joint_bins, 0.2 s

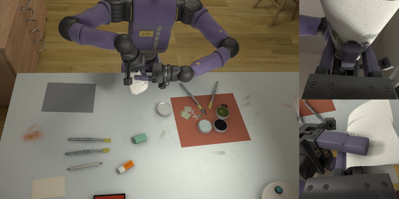R joints 114 47 -87 111 -68 75 72, 360 -58 171, 5 42 -91, -11 -90 -42, 2. L joints 95 38 -94 104 -6 30 88, 358 -78 188, -12 -99 -9, 99 -12 0, 38. Torso joints 245. Camera 983 -156 958, -54 12 -83, 8 99 9

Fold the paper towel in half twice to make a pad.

128 128 128 128 128 128 128 0 139 125 115 127 121 125 135 105 128
